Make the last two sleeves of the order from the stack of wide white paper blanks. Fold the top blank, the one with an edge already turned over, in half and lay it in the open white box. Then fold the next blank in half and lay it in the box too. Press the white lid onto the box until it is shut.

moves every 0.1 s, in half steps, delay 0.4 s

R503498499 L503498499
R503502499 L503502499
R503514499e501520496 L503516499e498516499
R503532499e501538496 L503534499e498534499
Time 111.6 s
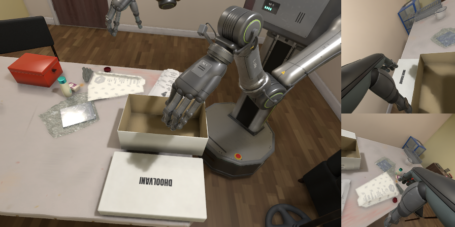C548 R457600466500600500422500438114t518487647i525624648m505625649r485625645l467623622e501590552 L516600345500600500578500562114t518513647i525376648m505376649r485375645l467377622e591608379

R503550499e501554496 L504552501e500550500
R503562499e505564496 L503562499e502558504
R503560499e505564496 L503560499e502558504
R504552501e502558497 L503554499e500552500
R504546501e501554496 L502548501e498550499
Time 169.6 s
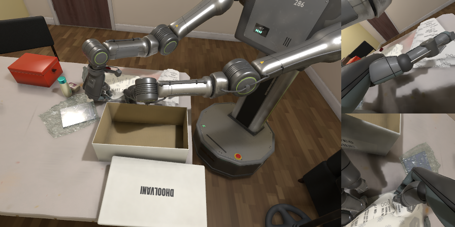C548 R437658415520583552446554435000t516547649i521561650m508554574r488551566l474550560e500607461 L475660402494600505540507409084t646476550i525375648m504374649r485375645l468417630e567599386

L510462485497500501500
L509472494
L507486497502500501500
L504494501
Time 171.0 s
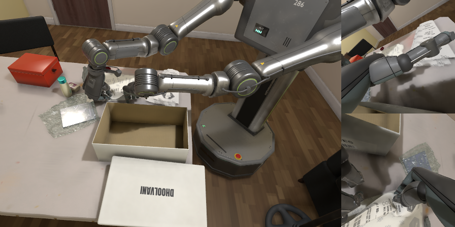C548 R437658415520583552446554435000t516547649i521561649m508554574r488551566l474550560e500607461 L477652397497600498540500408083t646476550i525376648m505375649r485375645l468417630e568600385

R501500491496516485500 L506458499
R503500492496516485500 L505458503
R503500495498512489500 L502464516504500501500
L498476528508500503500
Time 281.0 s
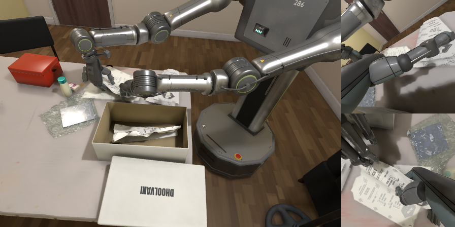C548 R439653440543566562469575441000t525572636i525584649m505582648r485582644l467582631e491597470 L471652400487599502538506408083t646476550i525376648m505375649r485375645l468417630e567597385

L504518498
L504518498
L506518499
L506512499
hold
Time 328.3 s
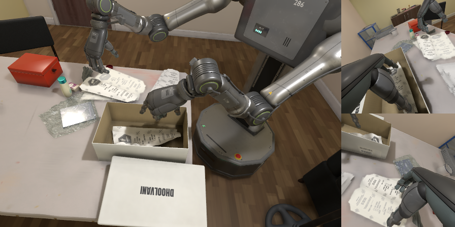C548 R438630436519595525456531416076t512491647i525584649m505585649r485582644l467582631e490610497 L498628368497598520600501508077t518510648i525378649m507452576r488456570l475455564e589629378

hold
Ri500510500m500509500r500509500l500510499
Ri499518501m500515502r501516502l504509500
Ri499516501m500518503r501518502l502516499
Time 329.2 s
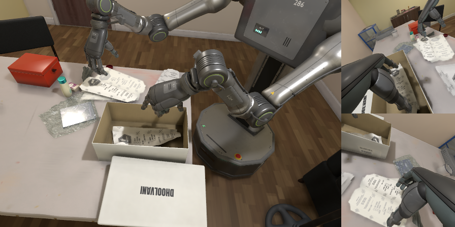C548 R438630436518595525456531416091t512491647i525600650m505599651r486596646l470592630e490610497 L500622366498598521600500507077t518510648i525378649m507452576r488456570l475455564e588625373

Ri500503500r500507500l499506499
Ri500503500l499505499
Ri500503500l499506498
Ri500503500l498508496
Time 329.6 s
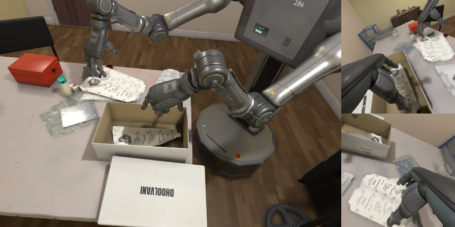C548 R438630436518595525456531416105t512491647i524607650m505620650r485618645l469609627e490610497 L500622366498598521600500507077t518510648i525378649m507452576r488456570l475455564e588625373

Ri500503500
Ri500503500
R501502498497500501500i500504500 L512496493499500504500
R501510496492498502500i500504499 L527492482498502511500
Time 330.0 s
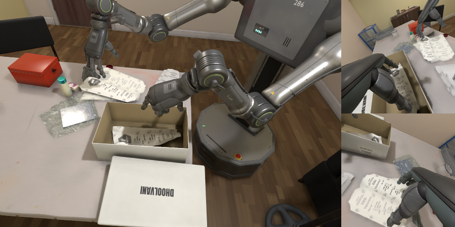C548 R438630436518595525456531416109t512491647i524611650m505625649r485625645l468616626e490610497 L500622366498598521600500507077t518510648i525378649m507452576r488456570l475455564e588625373

R498520492486496503500i500506499 L550486462496504517500
R496532485481494507500i500507498 L574478441495506525500
R492538483477494506500i500504499 L591476426495508533500
R493544481474492506500i500503499 L601476419494508537500
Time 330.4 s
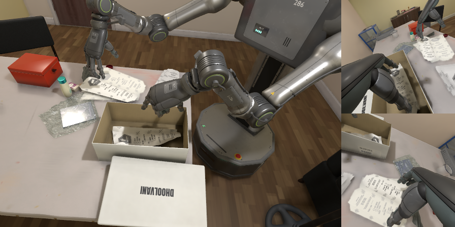C548 R438630436518595524456530415112t512491647i525617650m505625649r485625645l467620624e490610497 L500622366497598521600502507077t518510648i525378649m507452576r488456570l475455564e588625373

R492544483473492508500 L602480417494508537500
R492546483473492508500 L602488414494508537500
R493544486476494508500 L595502410496508538500
R496540488479496505500 L588518405499506540500
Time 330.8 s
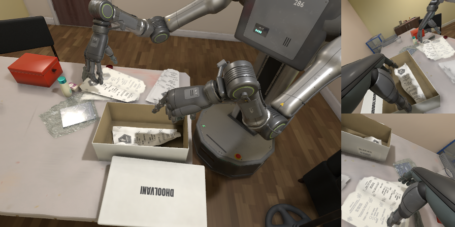C548 R437636433515598514459519411114t512491647i525623649m505625649r485625645l467620624e492614501 L512619355482597517598518503077t518510648i525378649m507452576r488456570l475455564e599632364

R498534492485496504500 L582534401502504543500
R499530494 L577544400506502545500
R501526496 L572550401506502545500
R501524498 L568550403505500542500
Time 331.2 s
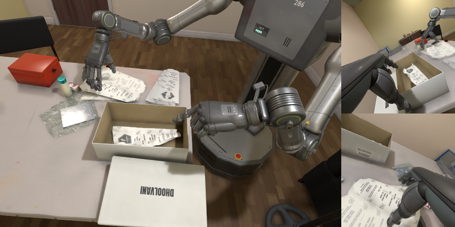C548 R435644429511599499463503407114t512491647i525624648m505625649r485625645l467621624e495619506 L527617340461591515592540497077t518510648i525378649m507452576r488456570l475455564e624639347

R501522498 L563550407505500539500
R500522500l500502499 L559552417504498537500
R502520501 L555554426502498536500
R502520501l500502499 L552558441504496537500
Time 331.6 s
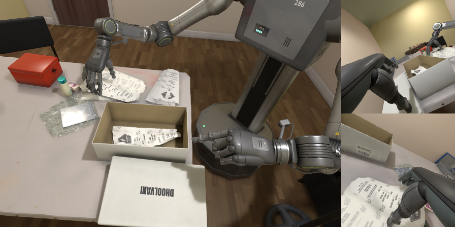C548 R434650428509599495464498407114t512491647i525624648m505625649r485625645l467621624e497623508 L539624324440578518578562496077t518510648i525378649m507452576r488456570l475455564e654642338

R502520501 L549562456506492538500
R500516500 L546568471509486537500
L543574486510484538500
L541580496510482538500
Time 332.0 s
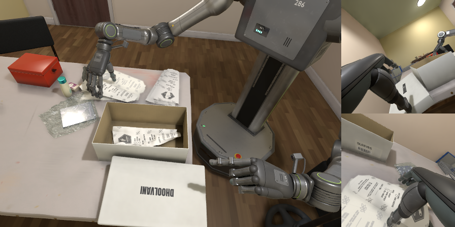C548 R434654428509599495464498407114t512491647i525624648m505625649r485625645l467622623e498624507 L548632310424562520563578497077t518510648i525378649m507452576r488456570l475455564e672642338

L539584503510480538500
L537580506510482536500
L532570507509484533500
L523548506506488523500
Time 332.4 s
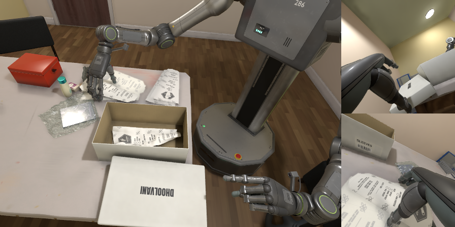C548 R434657428509599495464498407114t512491647i525624648m505625649r485625645l467623622e499625507 L556643305411542517544590505077t518510648i525378649m507452576r488456570l475455564e678647345

L511524505
hold
hold
hold
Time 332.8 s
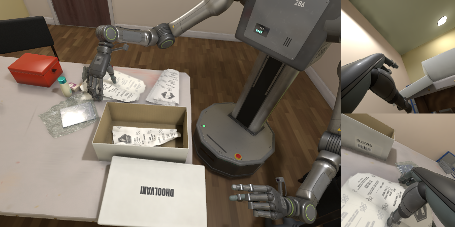C548 R434657428509599495464498407114t512491647i525624648m505625649r485625645l467623622e499625507 L562656305403522509523596515077t518510648i525378649m507452576r488456570l475455564e678655356

hold
hold
L501498503
L498498503
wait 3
Rt501501500i500499500m500499500r500499500l500499500
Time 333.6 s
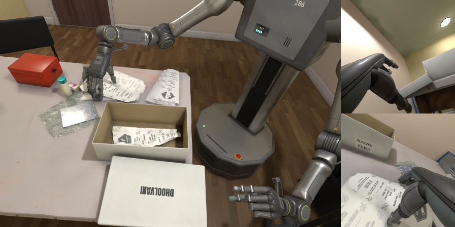C548 R434657428509599495464498407114t512491647i525624648m505625649r485625645l467623622e499625507 L562658306402519507520597516077t518510648i525378649m507452576r488456570l475455564e677656359

Rt502507501i501497501m500482501r500488502l500488506
Ri501484504r499482503l497485507
Ri501483503m500482500r499482502l498485506
Ri500488502m500484499r500482501l498494502
Ri500493500m500485499r500487499l500497501
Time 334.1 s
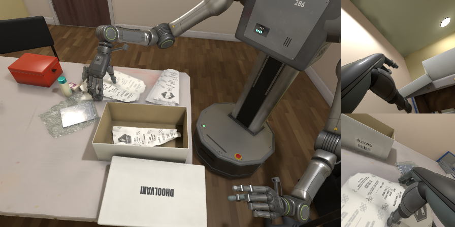C548 R434657428509599495464498407114t512491647i525624648m505625649r485625645l467622623e499625507 L562658306402519507520597516077t518510648i525378649m507452576r488456570l475455564e676656359

Ri500493500m500488500r500489499l501496501
Ri500493500r500493498
Ri500493499r501495498l500498500
Ri500494499l500498500
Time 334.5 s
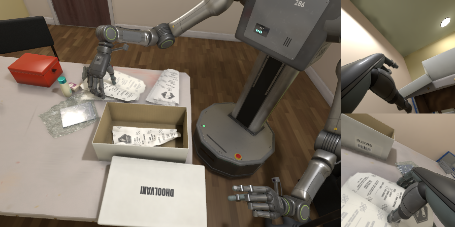C548 R434657428509599495464498407089t514498648i526607652m505602649r484604647l464606630e499625507 L562658306402519507520597516077t518510648i525378649m507452576r488456570l475455564e676656359

Ri500495499r500499499
Ri500494499l501497500
Ri499495499l501497500
Rl501497500
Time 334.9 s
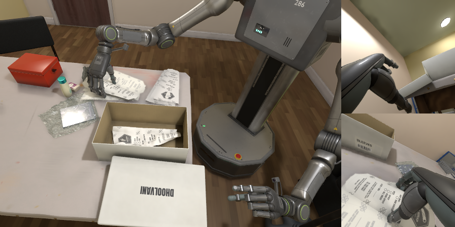C548 R434657428509599495464498407079t514498648i526599651m505591649r485592645l465602631e499625507 L562658306402519507520597516077t518510648i525378649m507452576r488456570l475455564e676656359

Rl501496500
Rt501507500i500493500m500495500r500496500
Rl501497499
Rr500496500
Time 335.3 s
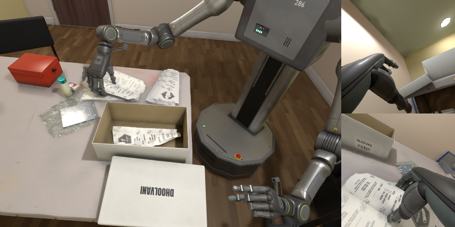C548 R434657428509599495464498407075t514498648i525591650m505590649r485591644l466598631e499625507 L562658306402519507520597516077t518510648i525378649m507452576r488456570l475455564e676656359

hold
hold
hold
hold
hold
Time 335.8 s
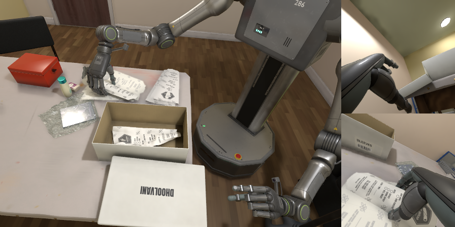C548 R434657428509599495464498407063t515504648i525584650m505586649r485587644l467594630e499625507 L562658306402519507520597516077t518510648i525378649m507452576r488456570l475455564e676656359

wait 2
R502492501
R502484501
R502478501
R502476501
R502470501
R502464501
R502462501
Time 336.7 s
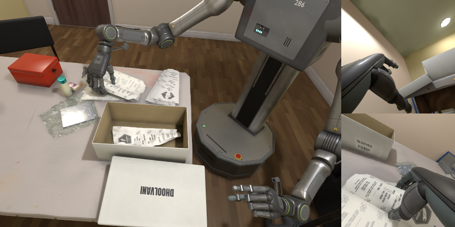C548 R434656428509599495464498407062t515505648i525584650m505586649r485586644l467594630e499625507 L562658306402519507520597516077t518510648i525378649m507452576r488456570l475455564e676656359

R502464501
R502476501
R502486501
hold
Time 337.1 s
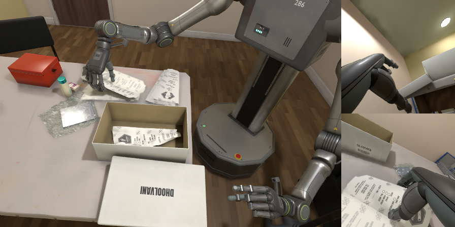C548 R434651428509599495464498407062t515505648i525584650m505586649r485586644l467594630e497623507 L562658306402519507520597516077t518510648i525378649m507452576r488456570l475455564e676656359

hold
hold
R501494498511500498500
R501492496521500495500
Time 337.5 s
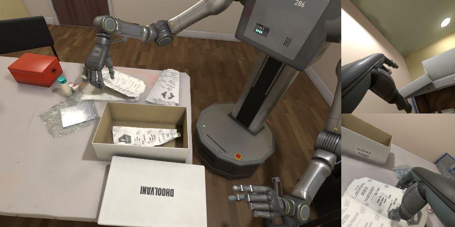C548 R434647428509599495464498407062t515505648i525584650m505586649r485586644l467594630e496622507 L562658306402519507520597516077t518510648i525378649m507452576r488456570l475455564e676656359

R498488492530500491500
R498490492537500489500
R497488493541500489500
R499488494541500489500
R497490498541498489500
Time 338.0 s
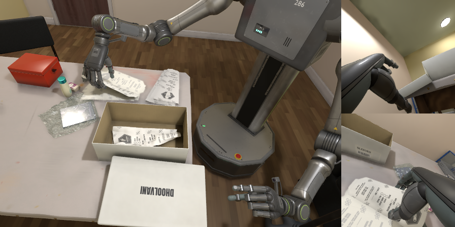C548 R434646428511599502464506407062t515505648i525584650m505586649r485586644l467594630e495620504 L562658306402519507520597515077t518510648i525378649m507452576r488456570l475455564e677656359

R495492504541498489500
R490498515538498490500
R488500521532498492500
R491502520521498495500
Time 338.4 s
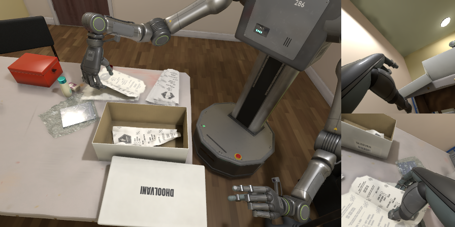C548 R434645428519595525465530411062t515505648i525584650m505586649r485586644l467594630e492612490 L562658306402519507520597516077t518510648i525378649m507452576r488456570l475455564e676656359

hold
hold
hold
hold
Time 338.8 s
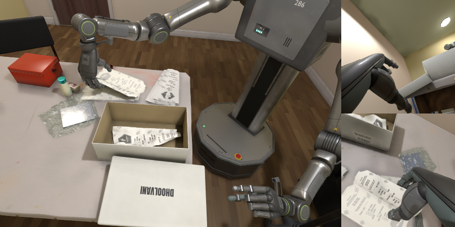C548 R432645431524586545469551420062t515505648i525584650m505586649r485586644l467594630e490602478 L562658306402519507520597516077t518510648i525378649m507452576r488456570l475455564e677656359

R502498501
hold
R501498503
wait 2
R504502501502504501500
R506506502502508501500
R507508500
hold
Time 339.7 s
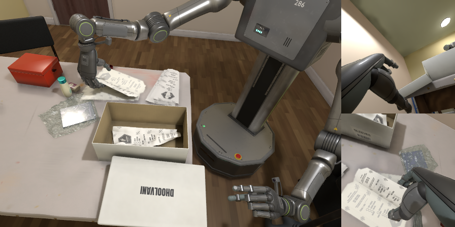C548 R431645432524585547469553421062t515505648i525584650m505586649r485586644l467594630e490600476 L562658306402519507520597516077t518510648i525378649m507452576r488456570l475455564e677656359

hold
hold
hold
Rt501510500i501498500m500498500r500498501l500496500
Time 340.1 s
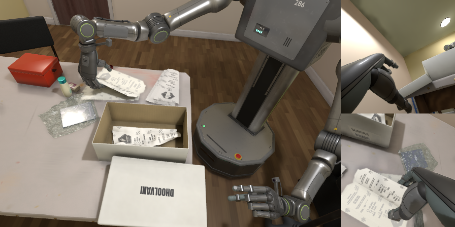C548 R432646432526584547467553422062t515505648i525584650m505586649r485586644l467594630e490601476 L562658306402519507520597516077t518510648i525378649m507452576r488456570l475455564e677656359

Rt501509501m500498501
Rt500509501m500498501r500497500l500496500
Rt500509500i500498500m500498500r500496500l500497500
Rt500509500i500498500m500497500r500496499
Rt501509500i500498500m500497500
Rt501509500i500498500m500497500
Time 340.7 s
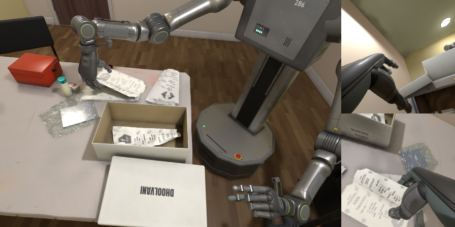C548 R432646432526584547466553422054t515511648i526583650m505584650r485585645l467591630e490602476 L562658306402519507520597516077t518510648i525378649m507452576r488456570l475455564e677656359

Rt501509499i500498500m500497499
Rt501509499i500498500m500496499
Rt502509499i500498500
Rt502508499i500498500m500497500
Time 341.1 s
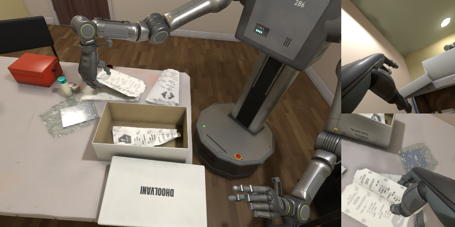C548 R432646431526584547466553422041t516521649i526580650m505581650r485581644l467589630e490602476 L562658306402519507520597516077t518510648i525378649m507452576r488456570l475455564e677656359

Rt502508499i500498500
Rt501508499i500498500
Rt501507499i500497500
Rt501505500
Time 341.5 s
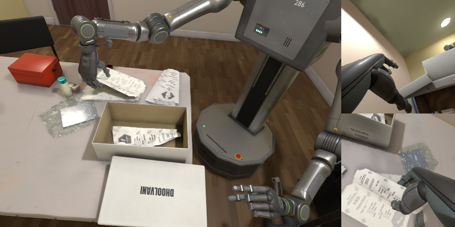C548 R432646431526584547466553422028t517532648i526578650m505577649r485580644l467589630e490602476 L562658306402519507520597516077t518510648i525378649m507452576r488456570l475455564e677656359

Rt501508498i500498500
Rt501508498i499497500
Rt502509498
Rt501507498i500497500
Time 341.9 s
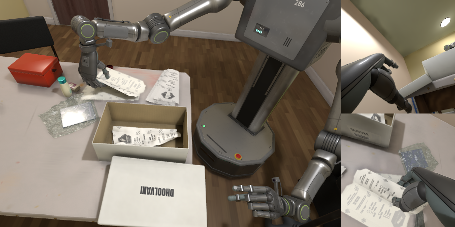C548 R432646431526584547466553422016t519542647i526575650m505575649r485580644l467589630e490602476 L562658306402519507520597516077t518510648i525378649m507452576r488456570l475455564e677656359

Rt501507498
Rt501507498
Rt501507498
Rt501507498i499500500
